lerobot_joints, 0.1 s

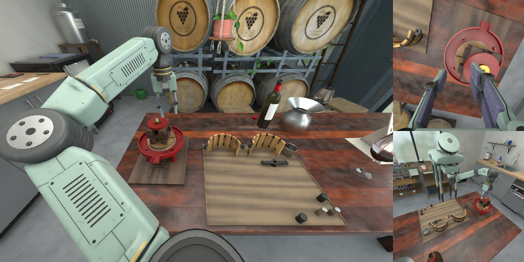R joints -60 113 72 84 68 109 133, 722 118 263, 0 0 -100, -26 96 0, 44. Torso joints 615. Base. Head 0 40. Camera 241 0 554, 77 0 -64, 0 -100 0
{"j1.pos": -60.1, "j2.pos": 112.7, "j3.pos": 72.2, "j4.pos": 84.5, "j5.pos": 67.6, "j6.pos": 108.5, "j7.pos": 133.0, "grip.pos": 37, "t1.pos": 615.0, "forward.pos": 0.0, "left.pos": 0.0, "turn_left.pos": 0.0, "pan.pos": 0.0, "tilt.pos": 40.0}

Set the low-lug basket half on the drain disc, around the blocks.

{"j1.pos": -56.1, "j2.pos": 114.2, "j3.pos": 75.0, "j4.pos": 87.3, "j5.pos": 65.4, "j6.pos": 104.7, "j7.pos": 111.5, "grip.pos": 37, "t1.pos": 615.0, "forward.pos": 0.0, "left.pos": 0.0, "turn_left.pos": 0.0, "pan.pos": -0.1, "tilt.pos": 40.0}
